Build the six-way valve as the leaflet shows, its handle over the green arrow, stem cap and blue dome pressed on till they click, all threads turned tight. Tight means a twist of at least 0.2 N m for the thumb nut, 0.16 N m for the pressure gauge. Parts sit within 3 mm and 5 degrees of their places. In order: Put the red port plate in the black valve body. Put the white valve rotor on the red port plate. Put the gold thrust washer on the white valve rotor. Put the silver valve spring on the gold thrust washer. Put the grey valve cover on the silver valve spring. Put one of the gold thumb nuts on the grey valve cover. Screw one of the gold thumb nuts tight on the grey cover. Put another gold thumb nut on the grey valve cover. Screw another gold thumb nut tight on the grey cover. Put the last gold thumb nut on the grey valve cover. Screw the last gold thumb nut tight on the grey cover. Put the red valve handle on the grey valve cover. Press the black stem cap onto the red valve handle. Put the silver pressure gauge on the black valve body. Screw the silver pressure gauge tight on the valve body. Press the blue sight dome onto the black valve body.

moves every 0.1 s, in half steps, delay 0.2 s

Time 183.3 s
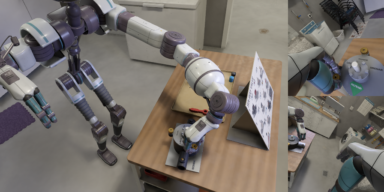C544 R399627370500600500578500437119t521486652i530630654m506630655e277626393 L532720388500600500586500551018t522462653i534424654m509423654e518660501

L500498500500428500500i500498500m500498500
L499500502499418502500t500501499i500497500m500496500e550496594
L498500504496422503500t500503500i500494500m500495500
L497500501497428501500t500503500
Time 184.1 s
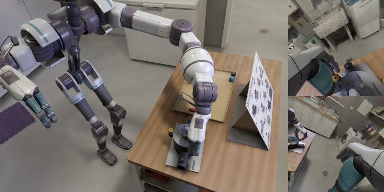C544 R399627370500600500578500437119t521486652i530630654m506630655e277626393 L531720388500600501524499597029t522467653i534418654m509418654e531655524

L500502500500434500500e502478496
L500500500500430500500
L501498498501426498500
L501502498501416498500e483500459
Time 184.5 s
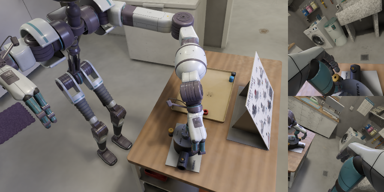C544 R399627370500600500578500437119t521486652i530630654m506630655e277626393 L531720388499600500473500596030t521468653i534417654m509417654e533648527

L501502498501404498500
L499500497502394496500e460508421
L498502499504388497500e447510402
L501498498504386497500
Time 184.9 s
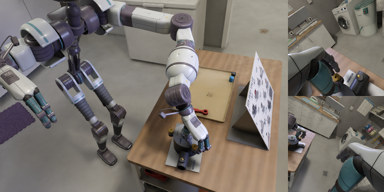C544 R399626370500600500578500437119t521486652i530630654m506630655e277626393 L532720388498600499430499572030t521467653i534417654m509417654e530648520

L501498498504386497500e427518390
L498500499505386498500
L498500499505384498500e405520387
L498502499505398498500
